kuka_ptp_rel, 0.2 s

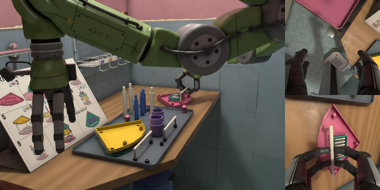R joints 30 -11 57 50 45 -96 -15, 542 -387 58, 38 10 -92, 90 21 39, 5, tips 18 -11 130, 18 10 131, -18 10 131, -18 -11 131. L joints 46 -36 93 58 114 155 -156, 330 451 197, 0 0 -100, 71 -70 0, 126, tips 18 74 147, 18 -74 147, -18 -74 147, -18 74 147. Torso joints 760. Base. Camera -141 731 409, 63 -73 -27, -77 -64 -4

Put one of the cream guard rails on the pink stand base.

R: PTP_REL {A1 0.08, A2 0.28, A3 -0.42, A4 -0.21, A5 -0.14, A6 0.42, A7 -0.35}
R: GRIP(2.5)
